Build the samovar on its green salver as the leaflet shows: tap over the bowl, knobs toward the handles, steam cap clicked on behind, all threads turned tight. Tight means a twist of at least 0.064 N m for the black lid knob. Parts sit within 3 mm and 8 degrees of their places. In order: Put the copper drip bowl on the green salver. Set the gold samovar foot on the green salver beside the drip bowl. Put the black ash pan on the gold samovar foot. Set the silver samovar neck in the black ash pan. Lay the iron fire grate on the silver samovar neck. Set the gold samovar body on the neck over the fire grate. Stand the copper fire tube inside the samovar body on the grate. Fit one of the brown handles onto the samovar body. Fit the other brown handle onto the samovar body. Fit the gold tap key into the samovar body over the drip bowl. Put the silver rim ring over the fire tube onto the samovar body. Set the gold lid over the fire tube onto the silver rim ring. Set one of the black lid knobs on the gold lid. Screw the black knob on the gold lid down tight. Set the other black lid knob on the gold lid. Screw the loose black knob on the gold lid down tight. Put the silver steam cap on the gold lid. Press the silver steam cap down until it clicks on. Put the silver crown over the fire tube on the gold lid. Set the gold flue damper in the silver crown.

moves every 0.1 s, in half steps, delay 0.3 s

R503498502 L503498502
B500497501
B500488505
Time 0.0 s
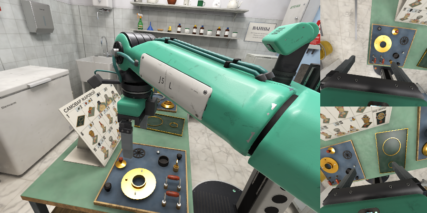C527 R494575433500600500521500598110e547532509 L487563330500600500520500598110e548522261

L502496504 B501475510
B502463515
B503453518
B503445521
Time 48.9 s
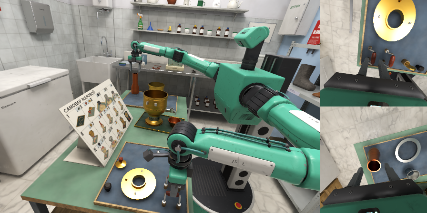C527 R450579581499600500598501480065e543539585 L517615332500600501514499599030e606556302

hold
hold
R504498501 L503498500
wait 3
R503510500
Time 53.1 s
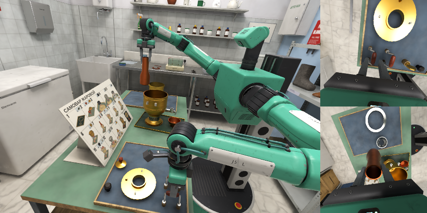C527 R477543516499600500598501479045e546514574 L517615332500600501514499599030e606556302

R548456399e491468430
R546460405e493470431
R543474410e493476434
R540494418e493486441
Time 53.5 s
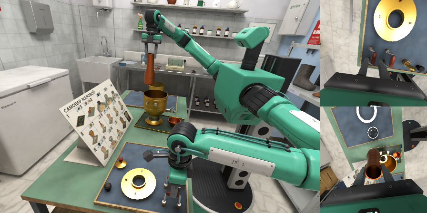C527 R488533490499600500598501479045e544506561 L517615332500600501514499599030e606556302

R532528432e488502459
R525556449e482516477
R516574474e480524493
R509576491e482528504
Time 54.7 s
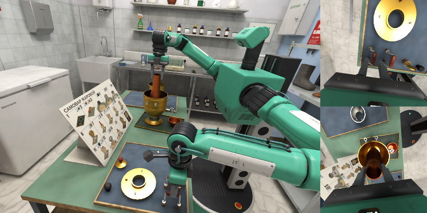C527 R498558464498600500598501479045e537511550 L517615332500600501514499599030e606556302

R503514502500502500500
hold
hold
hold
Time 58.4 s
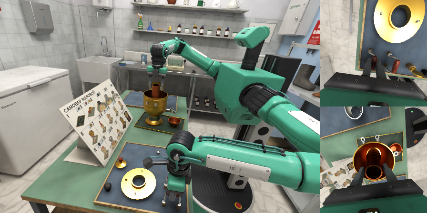C527 R498575465499600500598501478056e534518551 L517622332499600500514500599014e605556302

R489486588e522502562 L498396538
R486524601e521518574 L495408558
R485542607e520532578 L494424577500502500500
R485552610e522540580 L492438593e449454515
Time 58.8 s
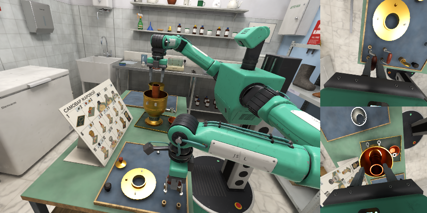C527 R497563472499600500598501478056e537514557 L517606334499600501514499599014e605554302

R487552611e526540578 L493450606e441448524
R487552611e531540574 L491456615501502498500e434446526
R487552611e531540569 L492460620e428446535
R485552610e533540563 L490458623502504501500e425444539
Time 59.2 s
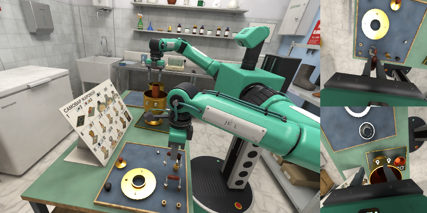C527 R494571494499600500598501478056e543520574 L515590349500600501515499599014e597547304

R485552610e536540560 L490458623e423442548
R487552611e536540556 L490458623503502500500e423442556
R488550609e537538551 L490456623503502500500e423442563
R486552608e536536546 L490456623e424444568
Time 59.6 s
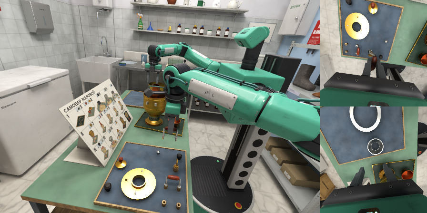C527 R490582517499600500598501478056e550528589 L514581374500600501516499599014e583535311

R486552608e534536539 L491458622502502501500e426448575
R486550601e530532534 L490460621502504501500e430450583
R489548591 L490458621e434452588
R489552576 L491458622503502500500e438456593
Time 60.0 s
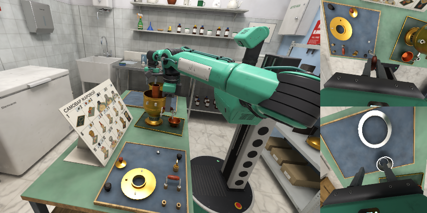C527 R487594541499600500598500478056e559536601 L512572400500600502518498598014e567523324

R493562564 L491458622503502500500e444458598
R495570548 L491458619e449462601
R497574532 L491458619502504501500e454468605
R500564517 L491458619e459472608
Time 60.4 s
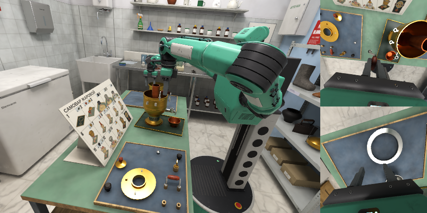C527 R485605560500600500598500478056e565542608 L510564426501600502520498598014e554512343

R501546508 L489458618e465476613
R502522501 L491460615502502501500e471480612
R502506497 L493464609e477486607
L492476600502502501500e479494601
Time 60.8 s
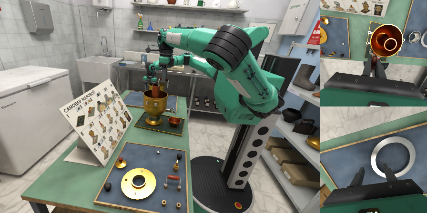C527 R484620568500600500598500478056e566548609 L507556452501600503522497598014e545504365

L492496593502502501500e481504595
L494526580e478516578
L497558559502502501500e476528554
L498576533e476534530
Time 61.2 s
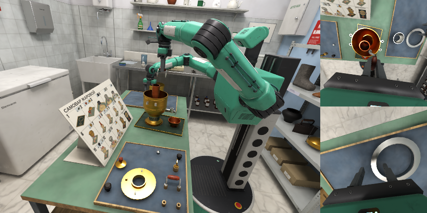C527 R484624569499600500598501478056e566549609 L506549476501600503523497597014e540501388

L502578511e477534511
L503574500e480530503
L504568498e482530502
L503558500e483528503
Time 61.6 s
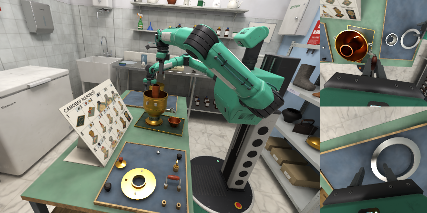C527 R484624569499600500598501478056e566549609 L504559490501600503524496597014e536505400

L501544498e488522503
L502526497e492514504
hold
hold
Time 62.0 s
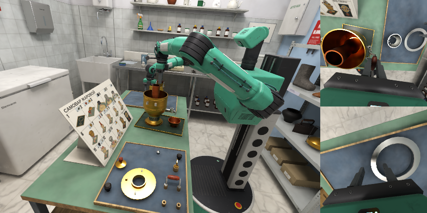C527 R484623569499600500598501478056e566549609 L505574490501600504524496597014e533510400

hold
hold
hold
hold
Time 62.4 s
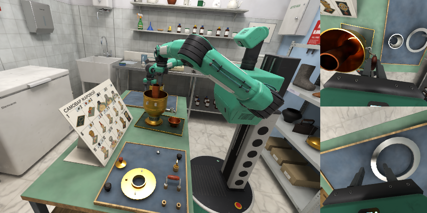C527 R484623569499600500598501478056e566549609 L504577490501600504524496597014e532512399

R501498496 L502498494
R502498494
hold
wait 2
L501500498498500499500
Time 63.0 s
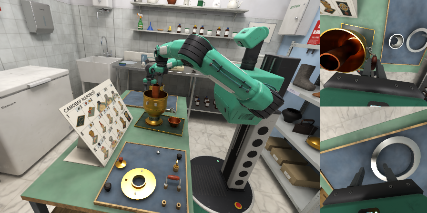C527 R484624568499600500598501478056e566549609 L504577490501600504524496597014e532512399

L502504497
L502506497497500500500
L502508497497500500500
L503508500497500500500
L503510500
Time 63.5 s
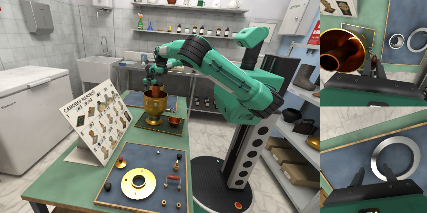C527 R484624568499600500598501478056e566549609 L504578490501600503524497597014e532512399

L504508498
L502508497
L502508497
L504510498
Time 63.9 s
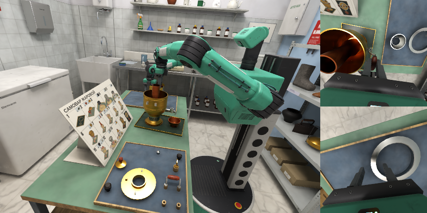C527 R484624568499600500598501478056e566549609 L504580490501600501524499597014e532513401

L504508498
L501504498
L501504498
L501504498
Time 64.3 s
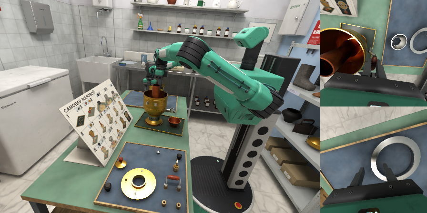C527 R484624568499600500598501478056e566549609 L504582490501600501524499597014e531514400

hold
R501498498
hold
L502500497
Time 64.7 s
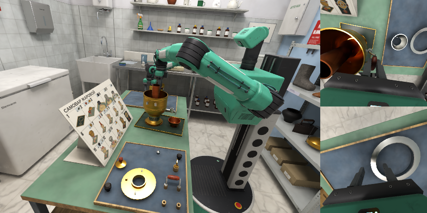C527 R484624568499600500598501478056e566549609 L504584490501600501524499597014e531514401

hold
R501496498500500500478 L502500497500500500511
hold
hold
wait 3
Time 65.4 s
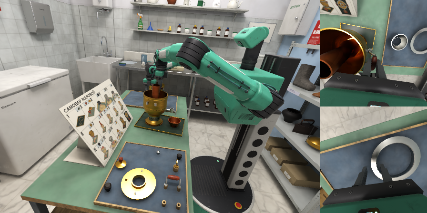C527 R484624568499600500598500478039e566549609 L504584490501600501524499597014e531514400

hold
L503498500
L503486500
L503468500e506486505
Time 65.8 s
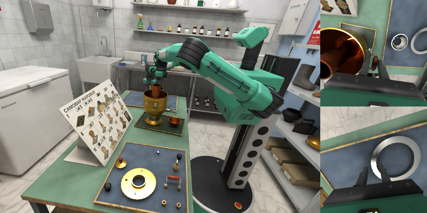C527 R483623568499600500598500478034e566549609 L504584490501600501524499597025e531514400

L502442497e512476504
L502418497e516470504
L504404488e520468497
L504400474e521466485
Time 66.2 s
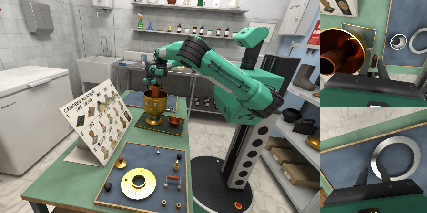C527 R483623568499600500598500478034e566549609 L504580490501600501524499597025e531513401

L509418447500498500500e521470461
R502498497 L511450417e519482430
L514488394500498500500e516496406
L515516383500498500500e516508396
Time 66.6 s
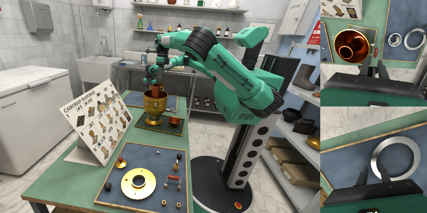C527 R483623568499600500598500478034e566549609 L505560486501600501524499597025e536505399

L516534381500496500500e520518394
L516540378e525524393
L517540377498498499500e530530393
L518538375498498499500e534532394
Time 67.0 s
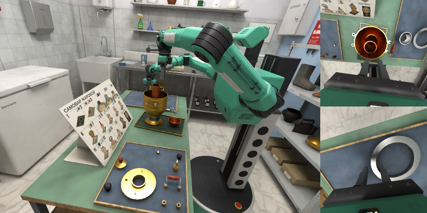C527 R484624568499600500598500478034e565549609 L507559464500600501522499597025e540503379

L518540375e540538396
L517540374500496500500e548540399
L517542374e555544404
L518540375e559548407
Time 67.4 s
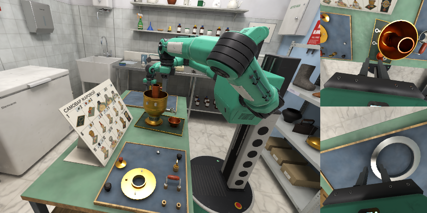C527 R484623568499600500598500478034e566549609 L510568438500600501521499598025e547509356

L518540375497498500500e564552415
L517540377497496500500e567554420
L517538377e573556427
L517540377500498500500e576558432
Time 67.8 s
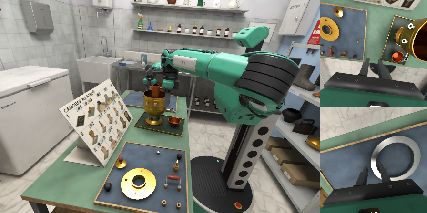C527 R484624568499600500598500478034e566549609 L512577412500600501519499598025e559518334

L516540376500498500500e578560440
L517540377498496499500e577560447
L516540381e573558457
L514538392499498502500e569552466
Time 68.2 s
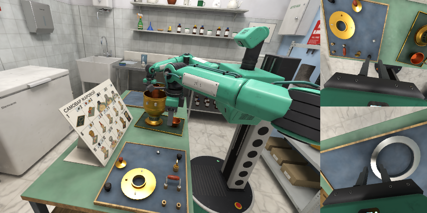C527 R484624568499600500598500478034e566549609 L515585389500600501517499599025e575530317

L513542403499498502500
L511552417
L510566435498498499500
L507576456
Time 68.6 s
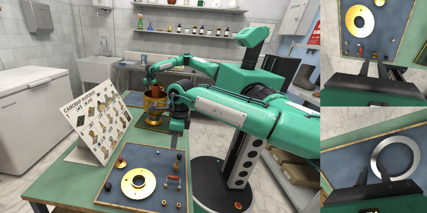C527 R484623568499600500598501478034e566549609 L518595361500600501515499599025e592543307

L506568475
L504550488
L502528497499500502500
L502510501
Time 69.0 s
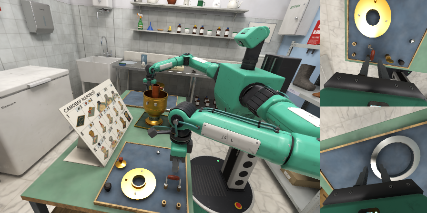C527 R484623568499600500598500478034e565549609 L519609349500600501514499599025e600551303

hold
hold
hold
R502498501
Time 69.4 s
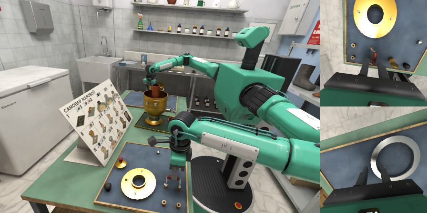C527 R484623568499600500598501478034e565549609 L519615348500600500514500599025e601553303

L502498504
R502500504
hold
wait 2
L502498501500500500505
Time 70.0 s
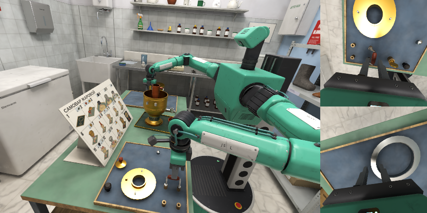C527 R484624568499600500598501478034e566549609 L519615348500600500514500599025e601553303

hold
R503498500
hold
L501502498
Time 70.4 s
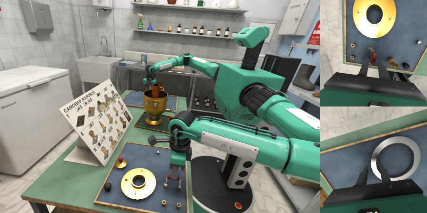C527 R484624568499600500598500478034e566549609 L519615348500600500514500599030e601553303

L501510498
L502520501
L502528501
L502526501
L502520501
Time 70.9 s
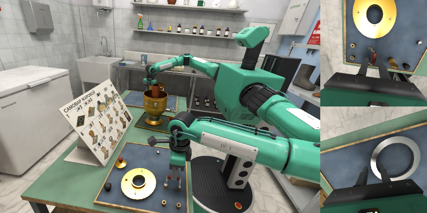C527 R484624568499600500598501478034e566549609 L519616348500600500514500599030e601553303

L502512501
hold
hold
hold
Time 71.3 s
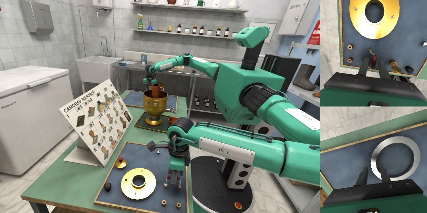C527 R484624568499600500598500478034e566549609 L519621348500600500514500599030e600554303

L503498500500500500470
hold
hold
hold
L502488501
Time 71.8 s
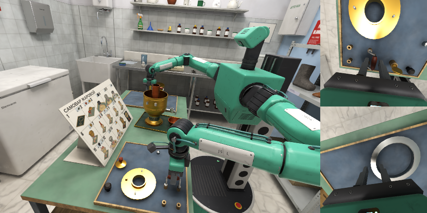C527 R484624568499600500598501478034e566549609 L519622348500600500514500599030e600554303

L502470501
L498444506500506500500
L497418515500514500500
L491410533500532500500
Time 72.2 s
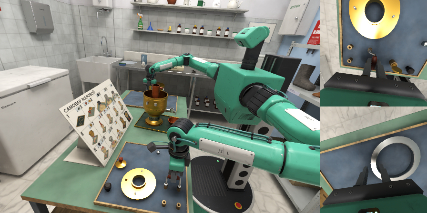C527 R484624568499600500598500478034e566549609 L519621348500600500514500599014e600554303

L486422554500552500500
L482442566500566500500
L480458572500572500500
L480466572501574498500e437460526
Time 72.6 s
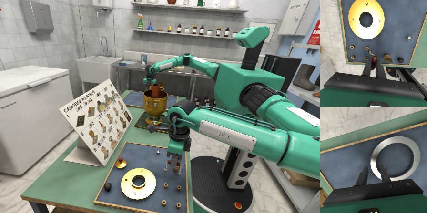C527 R484624568499600500598501478034e566549609 L518607352500600501525500597014e598551304

L480468572501574498500e437460529
L479466571500572500500e438464532
L480468572500572500500e439468533
L480468572501572498500e439468537
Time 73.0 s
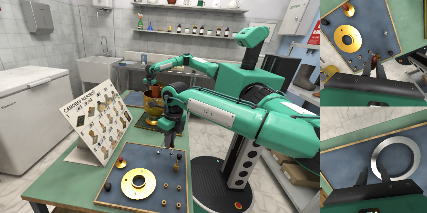C527 R484624568500600500598500478034e566549609 L513596368501600500574499567014e587544308

L480468572501574498500e439470540
L480466572502574501500e441476541
L481466570502574501500e440478546
L481468570500572500500e443474548
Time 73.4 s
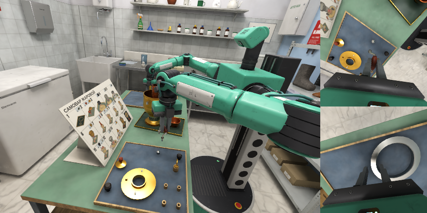C527 R484624568499600500598501478034e566550609 L509590384502600500598498520014e574537315

L479468571500572500500
L479468571500574500500
L479468571500574500500
L480468569500572500500e449482557
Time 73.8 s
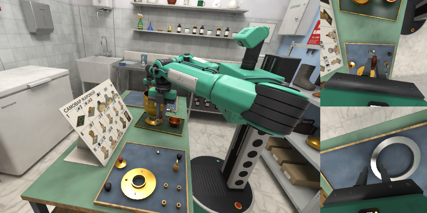C527 R484624568499600500598500478034e566549609 L505583399502600499594498466014e562531324

L481466570500572500500e452480559
L480466572500574500500e454484561
L480468572500574500500e454492561
L480470569500574500500e456496562
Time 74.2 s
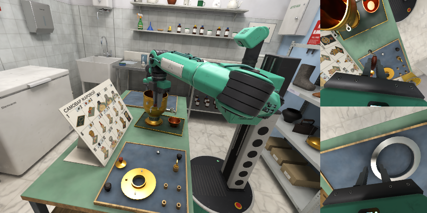C527 R484624568499600500598500478034e566550609 L500576414501600498563497423014e551527336

L480474569500572500500e460496562
L480492565500568500500e462502559
R501496498 L485520556502560501500e466516547
L490540537502542501500
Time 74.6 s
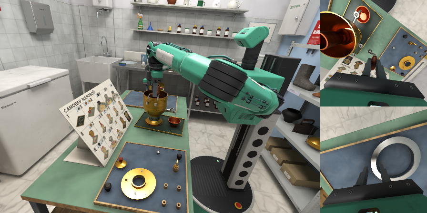C527 R484624568499600500598501478034e566549609 L496571428500600497521497402014e542524349

L496540516500520500500
L500524503500506500500
hold
L502500497
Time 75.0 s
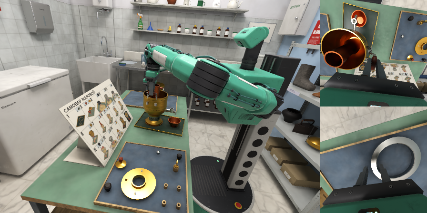C527 R484624569499600500598500478034e566550609 L492574440499600497478497402014e536527358

hold
hold
hold
hold
L504498495
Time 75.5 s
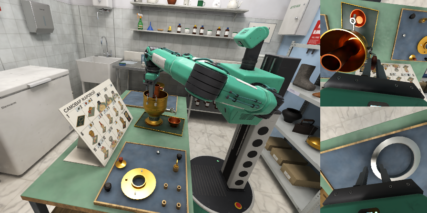C527 R484624568499600500598501478034e566550609 L492577441499600497476497403014e535528359

hold
hold
L502500497
hold
hold
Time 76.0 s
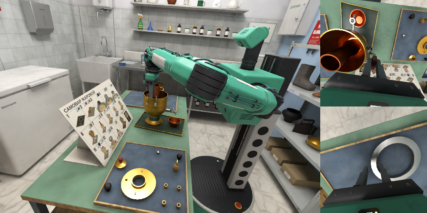C527 R484624568499600500598500478034e566550609 L492577440499600497476497403014e535528359

L501502498
L501506498502500501500
L501508498
L501508498
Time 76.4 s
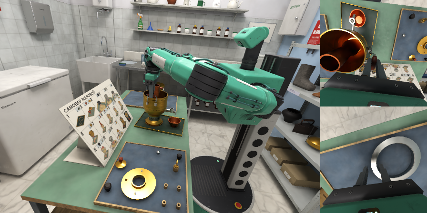C527 R484624568499600500598500478034e566550609 L492577440499600497476497403014e535529358

L501508498
L503510500
L504510498
L502508497
